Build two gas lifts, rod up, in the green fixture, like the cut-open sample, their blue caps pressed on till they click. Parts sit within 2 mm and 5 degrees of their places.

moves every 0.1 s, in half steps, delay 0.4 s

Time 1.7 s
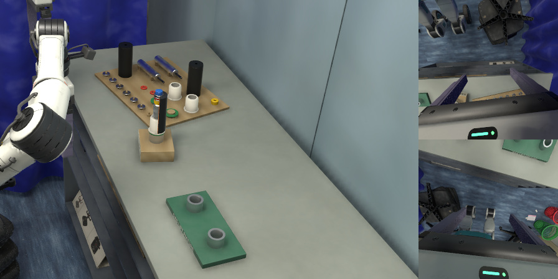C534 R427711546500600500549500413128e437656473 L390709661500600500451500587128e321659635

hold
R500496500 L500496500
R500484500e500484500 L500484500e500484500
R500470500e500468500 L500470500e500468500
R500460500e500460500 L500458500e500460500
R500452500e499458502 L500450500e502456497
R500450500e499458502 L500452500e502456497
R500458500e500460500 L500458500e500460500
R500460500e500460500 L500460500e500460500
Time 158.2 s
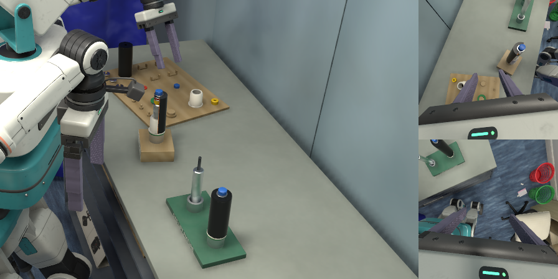C534 R457682471500600500489500401128e414646419 L485722673535589470436499423062e391683683

L489612545502486501500
L494606526
L496592512501498498500e507514501
L499564504
L500540500
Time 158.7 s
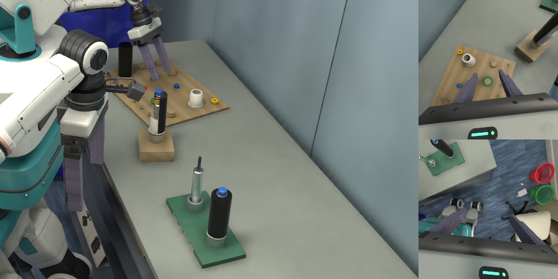C534 R457682471500600500489500401128e414646419 L478747696540589479455499411062e382687680

L500522500
L500510500
hold
hold
hold
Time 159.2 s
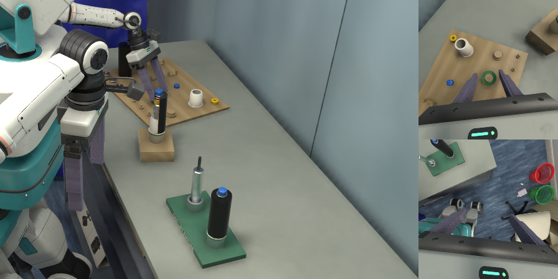C534 R457681471500600500489500401128e414646419 L478767699541589480457500410062e384690680

L500510500
L500520500
L500520500
L500514500
hold
L500502500
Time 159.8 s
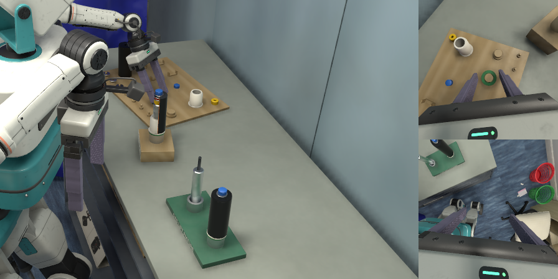C534 R457681471500600500489500401128e414646419 L478768699541589480457500410062e384690680

L500500500500500500479
hold
L500500500
hold
hold
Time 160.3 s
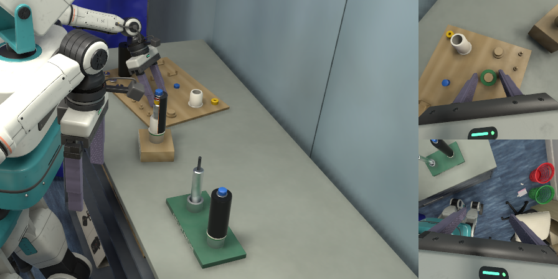C534 R457681471500600500489500401128e414646419 L478771699541589480457500410062e385690680

hold
L500490500502500501492
L501478498
L504464488e488500496
L510454472
L521442445
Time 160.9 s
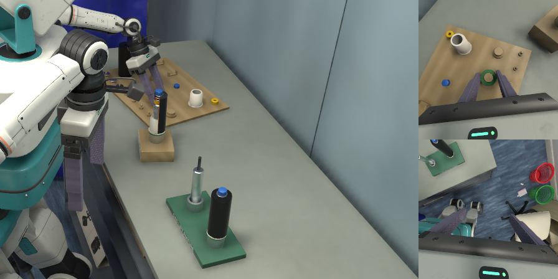C534 R457681471500600500489500401128e414646419 L478770699541589481457500410047e385690680

L534436420498498499500
L550438407e515488507
L562444401e536490513
L572454401499498502500e562486519
L579464402e579482520
